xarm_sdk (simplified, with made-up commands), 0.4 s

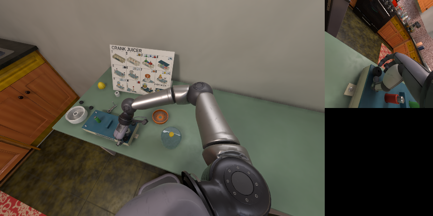R 386 69 55, 0 1 -100, -53 85 1, 17, tips 8 19 91, 16 60 92, 5 38 53, -8 36 47. Base. Head -22 55. Camera 118 -28 639, 53 -21 -82, -37 -93 0
arm.set_servo_cartesian([385.9, 69.2, 54.6, 179.6, 0.0, -148.0])
arm.set_gripper_position(183)
arm.move_thumb(8.2, 18.6, 91.3)
arm.move_index(15.6, 59.6, 92.2)
arm.move_middle(5.4, 37.6, 52.7)
arm.move_ring(-8.2, 35.8, 47.3)
base.move(0.0, 0.0, 0.0)
head.move(-21.9, 54.9)

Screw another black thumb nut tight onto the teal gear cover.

arm.set_servo_cartesian([385.9, 68.9, 107.2, 179.6, 0.0, -148.0])
arm.set_gripper_position(242)
arm.move_thumb(11.8, 14.3, 90.3)
arm.move_index(14.1, 64.1, 91.7)
arm.move_middle(5.4, 36.6, 61.7)
arm.move_ring(-8.1, 33.6, 54.9)
base.move(-0.1, -0.1, 0.0)
head.move(-21.8, 54.8)
